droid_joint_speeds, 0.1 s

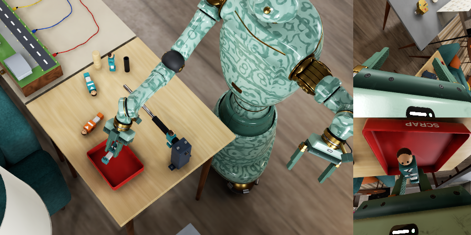R joints 60 -5 -16 52 32 -82 24, 725 -98 80, 54 15 -83, -27 96 0, 31. L joints -19 79 76 127 133 -127 -66, 371 468 396, 63 8 -77, 56 -74 38, 110. Torso joints 304. Base. Camera 1071 581 1688, -35 -35 -87, -76 64 5

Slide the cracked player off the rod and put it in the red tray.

[-0.04, 0.01, -0.07, -0.11, -0.08, 0.24, -0.07, 1.00, 0.00, 0.00, 0.00, 0.00, 0.00, 0.00, 0.00, 0.00, 0.000, 0.000, 0.000, 0.00]
